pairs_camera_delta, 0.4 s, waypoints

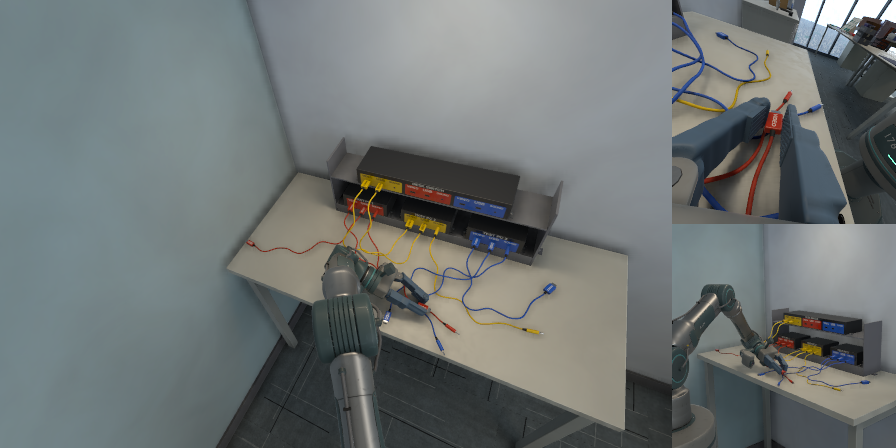R 229 228 962, 86 50 -10, -47 72 -50, 19. Base. Camera 945, -13 -63 -77

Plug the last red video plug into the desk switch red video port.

position x=-105 y=-75 z=+9 rotation rx=-3.0 ry=-16.3 rz=-20.5 grip=-19 | base forward=+0 left=+0 turn_left=+0.0
